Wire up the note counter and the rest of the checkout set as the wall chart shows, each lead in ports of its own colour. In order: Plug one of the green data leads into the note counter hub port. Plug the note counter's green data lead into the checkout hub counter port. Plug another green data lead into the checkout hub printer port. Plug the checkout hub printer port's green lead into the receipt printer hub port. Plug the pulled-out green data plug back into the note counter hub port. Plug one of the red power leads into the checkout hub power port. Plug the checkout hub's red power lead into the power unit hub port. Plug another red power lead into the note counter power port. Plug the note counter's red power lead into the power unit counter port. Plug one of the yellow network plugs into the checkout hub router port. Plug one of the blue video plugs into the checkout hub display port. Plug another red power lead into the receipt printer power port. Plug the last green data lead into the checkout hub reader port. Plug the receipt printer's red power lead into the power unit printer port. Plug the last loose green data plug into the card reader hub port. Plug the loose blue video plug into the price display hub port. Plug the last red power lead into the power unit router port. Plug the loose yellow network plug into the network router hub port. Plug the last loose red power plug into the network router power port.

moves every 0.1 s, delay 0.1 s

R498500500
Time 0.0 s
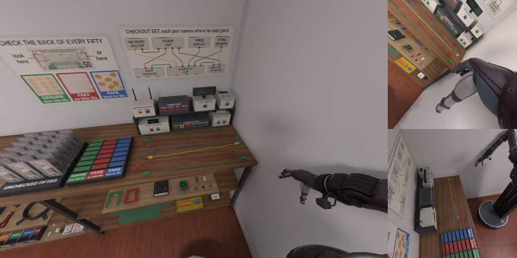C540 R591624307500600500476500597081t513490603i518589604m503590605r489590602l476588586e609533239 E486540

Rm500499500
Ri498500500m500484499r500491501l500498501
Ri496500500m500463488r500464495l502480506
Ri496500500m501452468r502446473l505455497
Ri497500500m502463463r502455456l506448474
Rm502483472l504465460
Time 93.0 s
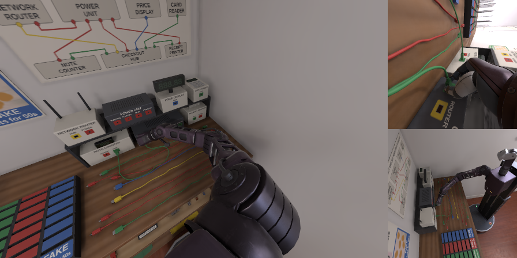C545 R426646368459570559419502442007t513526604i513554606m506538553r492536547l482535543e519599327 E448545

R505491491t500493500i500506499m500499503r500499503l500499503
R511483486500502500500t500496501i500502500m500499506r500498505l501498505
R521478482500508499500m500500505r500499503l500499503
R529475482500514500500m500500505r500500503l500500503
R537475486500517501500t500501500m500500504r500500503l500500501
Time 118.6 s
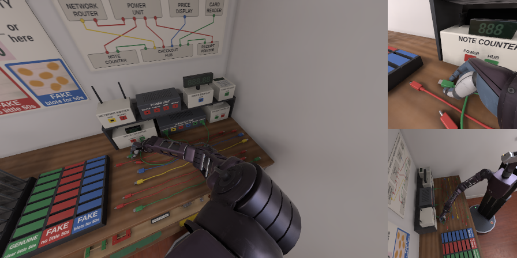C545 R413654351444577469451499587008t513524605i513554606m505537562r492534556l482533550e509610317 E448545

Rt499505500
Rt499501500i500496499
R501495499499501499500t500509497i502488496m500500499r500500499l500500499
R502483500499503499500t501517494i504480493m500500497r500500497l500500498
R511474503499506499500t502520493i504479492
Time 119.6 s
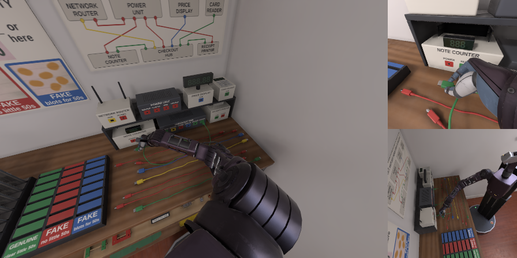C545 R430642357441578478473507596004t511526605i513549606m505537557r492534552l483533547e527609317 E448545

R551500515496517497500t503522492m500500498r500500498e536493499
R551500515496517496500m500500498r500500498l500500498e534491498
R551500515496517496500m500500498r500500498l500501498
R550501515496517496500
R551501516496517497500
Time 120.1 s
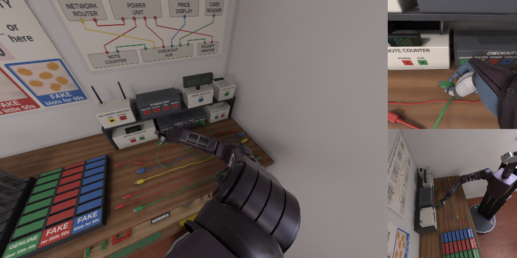C545 R457642365441580491504514599004t511526605i514549606m505537554r492534549l482533544e545605316 E448545

R550500516496516497500t504521493i503479491m500501499r500501499l500501499
R551500516496517496500t503518494i502482493
R550500515497517496500t504519494i503481492e524485497
R550500515499517497500t504520493i504480491r499501499l500501500e525486495
R550500515502517498500t503517495i503483494
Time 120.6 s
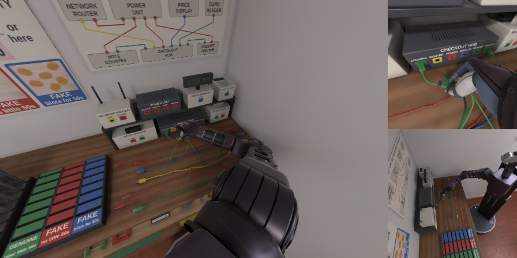C545 R484642374444583503535520592005t511526605i513549606m505538553r492535548l482534543e558598314 E448545

R550500514505517498500t502511497i502489496
R551500514506517498500t502513497i502487496r500501499
R550501514505517499500t502514496i503486495
R550501515505517499500t502516495i503485494r500501500e512501485
R549501515506517498500t501516495i502484494e510501487
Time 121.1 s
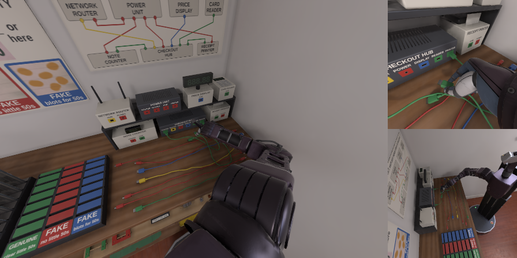C545 R510642383450583526561513578005t513525605i514549606m505538553r491536547l482535543e568597306 E448545

R549501515506517498500i501485494e507503488
R548501516505517499500e504505490
R548501518505517499500e501505494
R543502523505517499500e494505502
R535503530506517499500t501515496i502486495e485506512
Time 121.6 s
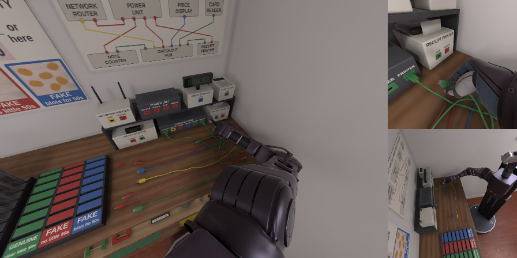C545 R537643393463580547582505557005t513526605i513549606m505538553r491536547l482535543e569599302 E448545

R521505535505516498500
R505506535504513498500
R495504531503509499500
R491502523t501513496i502487496
R493500513t501512496i502488496
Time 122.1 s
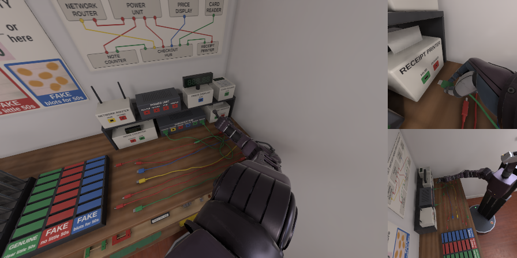C545 R544646410476577559593500538005t513526605i513549606m505538553r491536547l482535543e555602312 E448545

R496499505t501511497
Rt500508498i501491497m500499501r500500501l500499501
Rt500508498m500499502r500499502l500499502
Ri501492498m500499503
Rr500499502l501499502
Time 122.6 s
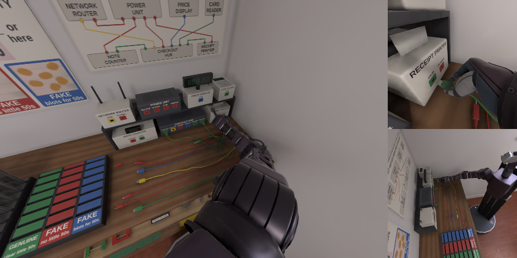C545 R543646412476577559593500538005t512525605i513549606m505537554r491536549l481534544e554602314 E448545

R499499499500500499500
R498497503497501497500
R497495506494501496500
R496496507
R496498505
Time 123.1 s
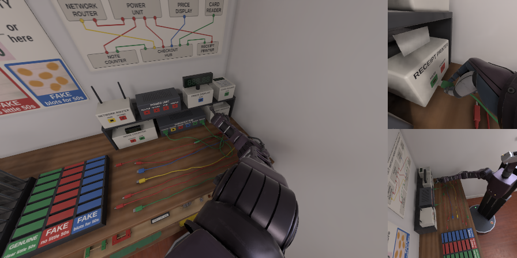C545 R542645414479581555593498537005t512525605i513549607m505537556r492535550l482533546e550600317 E448545

R497499504
R498499504
R498500503
R498499502499501500500t501508498m500500501r500500501
R498499501499501501500
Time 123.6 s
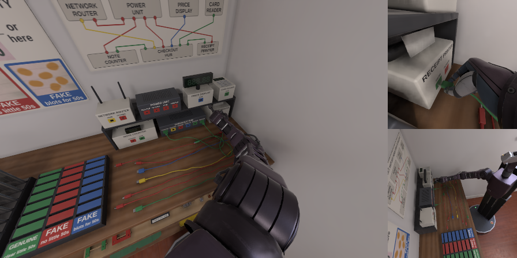C545 R541645416480581555593499537005t512525605i513550607m505537556r492535550l482533546e547600319 E448545

R497499501500502501500t502507498l500500501
R497499501500502501500m500500501
R497499501500501501500
hold
Rt503510498i502488496m500500499r500500499l500500499
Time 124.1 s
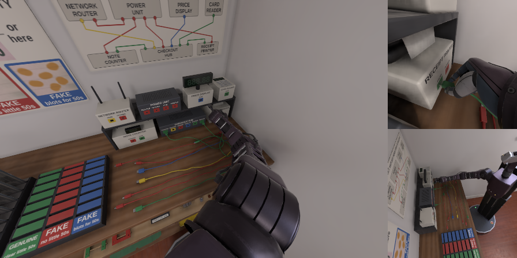C545 R541645417480581555594500534005t512526605i513550607m505537557r492535551l482533546e546600320 E448545

Rt503512497i502487495m500500498r500500498l500501498
hold
Rm500500498r500500498l501501498
R498499500t503522493i504479491r500501499
R497499501t505532485i507469482
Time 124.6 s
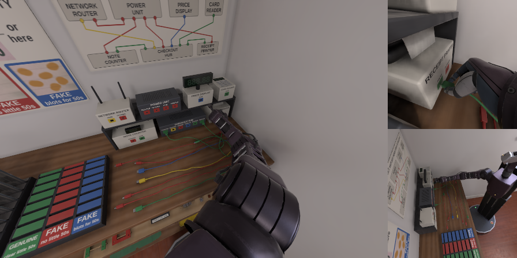C545 R541645417480581555594500534005t512525605i513549606m505537555r492535549l482534544e546600320 E448545

R496499502t506536481i508465478m500500499r500501499
R495499503i508464478m500501498l500500499
R494499503t507535482r500500499
R493500504
R494500505
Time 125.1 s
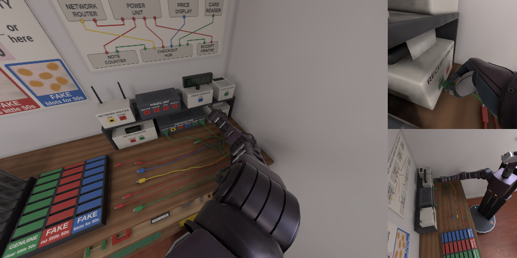C545 R540644418480581555594500534003t511528604i513550606m505538553r492536548l482535543e544600321 E448545

R494500505
Rt508533483r500501499
hold
hold
R495501502
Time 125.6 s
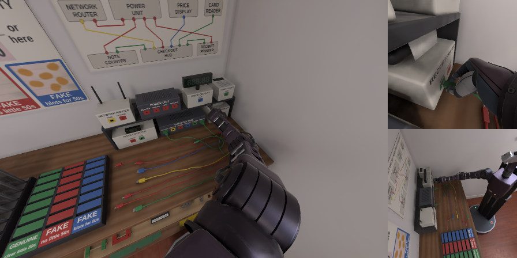C545 R539644419480582554594500534003t510529604i513550607m505538553r492536547l482535543e543599322 E448545

R495501501
hold
hold
R493500503
R492500504
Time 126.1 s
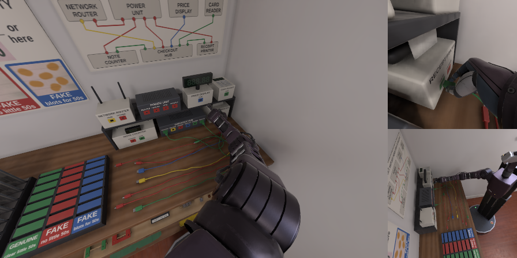C545 R539645418480581555594500534003t511529604i513551607m505538553r492537547l482535543e543600322 E448545

R493501505t509532484
R494501506
hold
hold
hold
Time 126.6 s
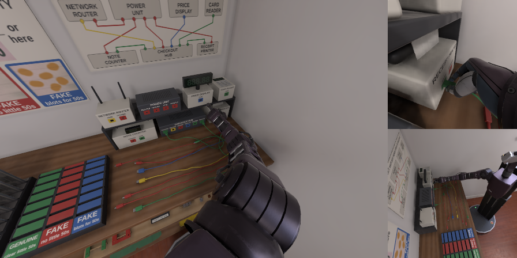C545 R539645419480581555594500534003t511529604i513551607m505538553r492537547l482535543e542599322 E448545

R495499503
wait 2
R496499500t505517494i504479492
R498500498t501500500i500499500
R499500498t500498500i500502500
R499500497t500496500i500504500
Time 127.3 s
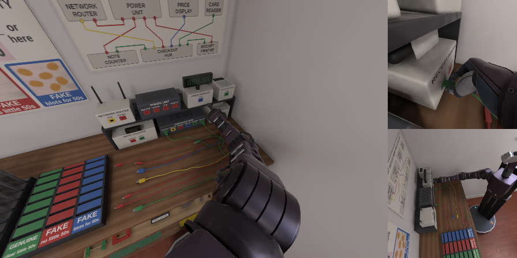C545 R539645418480581555594500534004t511528604i512553607m505538553r492537547l482535543e544600321 E448545

R500500497t501490500i500509499m500500502r500500501l500500501
R501498496i500508498m500499505r500498505l500499504
R503489492t501494500i500505498m500499504r500499503e514496496
R505481486500499500500i500500499m500499506r500498505e525493493
R504479484500494501500t501500500i500498500r500500503l501498503
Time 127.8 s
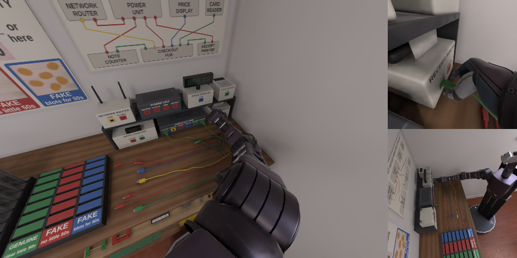C545 R541642416480581555594500534018t512519604i513561605m505537557r492535550l482534546e550599318 E448545

R502481484499487502500m500500504
R500484485499482502500r500500502l500499502
R497486485499481502500i500499500
R495488485499481501500m500500501
R493491484499480501500r500500501l500501501
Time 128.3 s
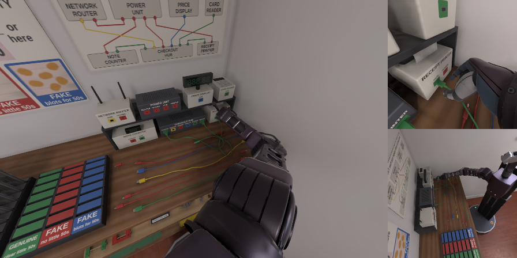C545 R540634408464581547582503557016t513519604i513560605m505537562r492534554l482532549e566593311 E448545

R490493484499480502500
R488495485499480502500r500499501
R487497486499481502500e514487493
R487498486499481502500e513485495
R486499485500481502500e511486497
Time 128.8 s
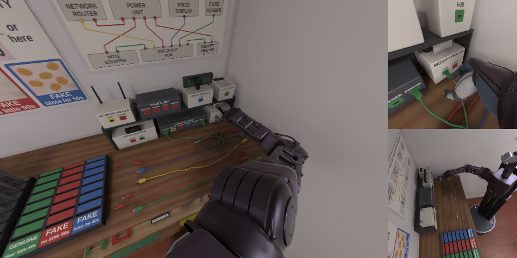C545 R534631400448580529557507582016t513519604i513559605m506537562r492534555l482533550e574587306 E448545

R486500485501480502500
R485500486501480502500
R485501486501481501500
R484502486501481501500
R483503486502481501500e500497502
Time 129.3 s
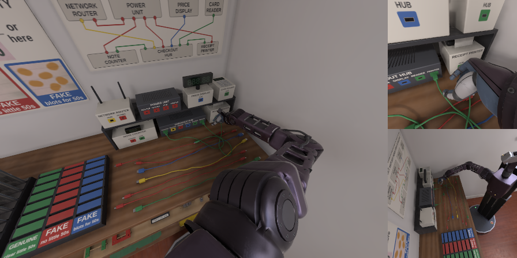C545 R527632392439579511525506597016t513519604i513559605m506537562r492534555l482533550e578580306 E448545

R483503487502480501500e497504501
R483505486501480501500
R482506486501480501500
R482507487502481502500
R483509488502481502500
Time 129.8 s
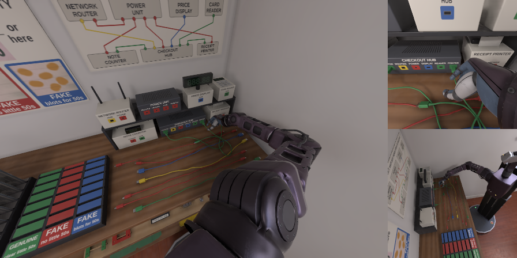C545 R518634385437577491490504599016t513519604i513559605m506537562r492534555l482533550e575585306 E448545

R485513488502480501500
R488517491502480501500
R491520494501481501500
R494520496501487500500
R497518498501494500500
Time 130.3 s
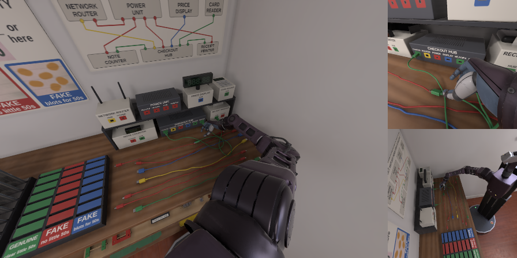C545 R512643380441576472457500590016t513519604i513559605m506537562r492534555l482533550e565595309 E448545

R499511499
R499504499
hold
hold
R499502497493503496500t500510500i500495500
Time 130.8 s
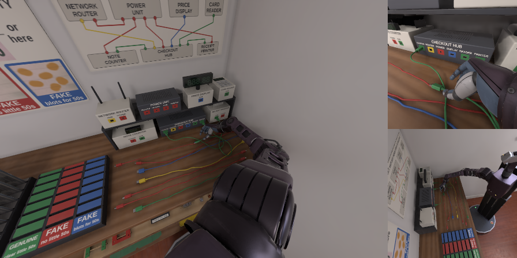C545 R512647380442576471455500589016t513519604i513559605m506537562r492534555l482533550e564597310 E448545

R497505495487505493500
R497508496484506492500t500505500i500495500
R498509498484506493500t500503500i500495500
R499511499487505494500t500502499i500497499
R499512499492504496500t501514496i502487496m500500499r500500499l500500499
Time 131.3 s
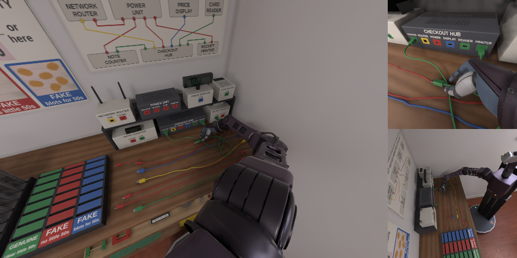C545 R511651378447573457465527590004t513528604i513552605m506537562r492534555l482533550e562593315 E448545

R499507499t500505499i501494499m499500500r499500500l501500500
R499502499499500499500t501513495i502486495m500500498r500501498l500500499
Rt500497501i500503501m500500501r500500501l500500501
Rt501506498i501495498m500500499r500500499l500500499
Rt500509497i501493497m500500498r500500499l500500499
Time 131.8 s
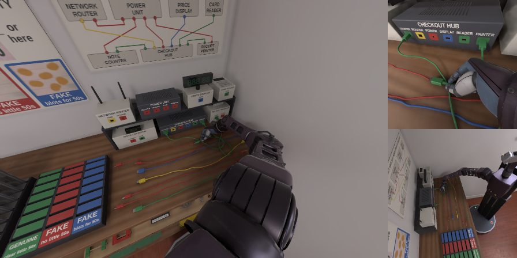C545 R511653378448573455467531589000t513532603i514547604m505537562r492534555l482533550e560593316 E448545

Rt500504499i500497499m500500498
R498500499t500493501i500506501m500500501r500500501l500500501
R497500499t500486501i499512501
R497500498t500485501i499514501
R495500498t499490501i498515502m500500501r500500501
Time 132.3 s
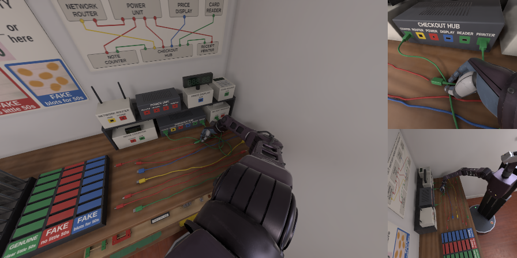C545 R511653378448573455467531589009t513522604i514551604m505537562r492534555l482533550e560593316 E448545

R494500497i498515502
R492501497t500499500i499515502
R491501496i498514502
R490502496i498514502
R490503496i498513501
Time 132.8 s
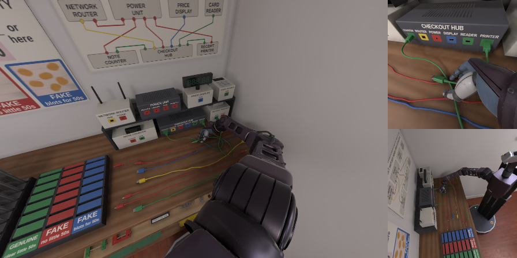C545 R507652377448573456467530589016t513518604i513558605m505537562r492534555l482533550e560593316 E448545

R492503496i499513501
R494504496
R495504497i499512501
Ri499512501
hold
